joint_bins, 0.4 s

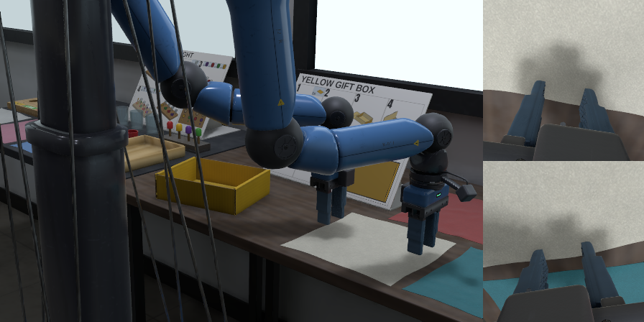R joints 26 0 94 1 -93 -115, 401 -371 40, 1 0 -100, 100 -2 1, 39. L joints -49 23 63 0 -86 -42, 403 -154 39, 1 0 -100, -100 2 -1, 40. Torso joints 757. Base. Camera -687 -894 553, 70 65 -29, 68 -73 1

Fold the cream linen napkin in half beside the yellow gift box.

127 131 108 127 142 129 106 128 135 101 129 147 127 109 128 128 128 128
